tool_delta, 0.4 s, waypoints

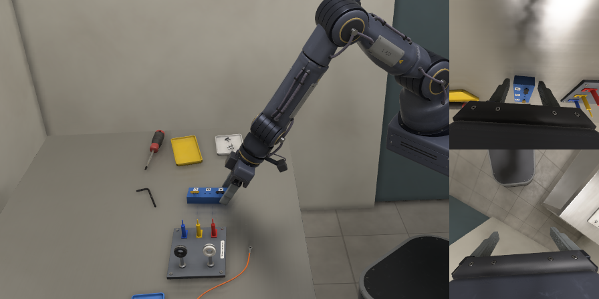R 336 572 1654, 0 100 0, -79 0 -61, 110. L -45 824 1176, -51 86 5, -9 1 -100, 60. Camera 847, -3 51 86, 100 6 0

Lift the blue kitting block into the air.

R500500500500500500500 L500500500500500500457
